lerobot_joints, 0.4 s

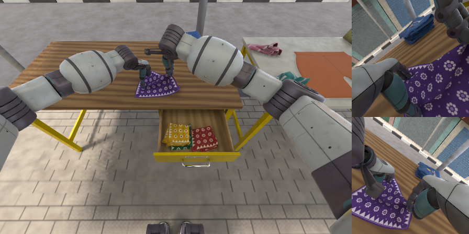R joints 88 22 -68 93 34 -83 60, 816 38 925, -1 0 -100, 100 4 -1, 0, tips 21 56 150, 29 68 153, 5 69 153. L joints 89 40 -76 82 47 -54 41, 885 192 820, 1 1 -100, -99 15 -1, 97, tips 21 0 154, 30 -115 155, 6 -119 154. Torso joints 463. Base. Head 0 56. Camera 196 0 1409, 56 0 -83, 0 -100 0
{"right_j1.pos": 88.5, "right_j2.pos": 22.3, "right_j3.pos": -68.0, "right_j4.pos": 92.8, "right_j5.pos": 34.4, "right_j6.pos": -83.2, "right_j7.pos": 59.9, "right_grip.pos": 0, "right_thumb_x.pos": 21.4, "right_thumb_y.pos": 56.4, "right_thumb_z.pos": 149.6, "right_index_x.pos": 29.4, "right_index_y.pos": 68.1, "right_index_z.pos": 153.4, "right_middle_x.pos": 5.2, "right_middle_y.pos": 68.7, "right_middle_z.pos": 152.9, "left_j1.pos": 88.7, "left_j2.pos": 39.6, "left_j3.pos": -76.4, "left_j4.pos": 81.9, "left_j5.pos": 46.7, "left_j6.pos": -53.7, "left_j7.pos": 41.4, "left_grip.pos": 81, "left_thumb_x.pos": 21.1, "left_thumb_y.pos": -0.1, "left_thumb_z.pos": 153.7, "left_index_x.pos": 29.7, "left_index_y.pos": -114.7, "left_index_z.pos": 154.7, "left_middle_x.pos": 6.1, "left_middle_y.pos": -119.5, "left_middle_z.pos": 154.1, "t1.pos": 462.6, "forward.pos": 0.0, "left.pos": 0.0, "turn_left.pos": 0.0, "pan.pos": 0.0, "tilt.pos": 55.9}

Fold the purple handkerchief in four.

{"right_j1.pos": 88.5, "right_j2.pos": 22.3, "right_j3.pos": -68.0, "right_j4.pos": 92.9, "right_j5.pos": 34.4, "right_j6.pos": -83.2, "right_j7.pos": 59.9, "right_grip.pos": 0, "right_thumb_x.pos": 24.8, "right_thumb_y.pos": 70.8, "right_thumb_z.pos": 142.9, "right_index_x.pos": 28.9, "right_index_y.pos": 54.8, "right_index_z.pos": 147.8, "right_middle_x.pos": 5.8, "right_middle_y.pos": 63.7, "right_middle_z.pos": 150.7, "left_j1.pos": 89.2, "left_j2.pos": 39.8, "left_j3.pos": -76.0, "left_j4.pos": 82.4, "left_j5.pos": 47.5, "left_j6.pos": -54.7, "left_j7.pos": 41.0, "left_grip.pos": 81, "left_thumb_x.pos": 21.2, "left_thumb_y.pos": 0.8, "left_thumb_z.pos": 153.5, "left_index_x.pos": 29.9, "left_index_y.pos": -115.1, "left_index_z.pos": 154.5, "left_middle_x.pos": 6.1, "left_middle_y.pos": -117.5, "left_middle_z.pos": 154.1, "t1.pos": 462.5, "forward.pos": -0.1, "left.pos": 0.0, "turn_left.pos": 0.0, "pan.pos": 0.0, "tilt.pos": 55.9}
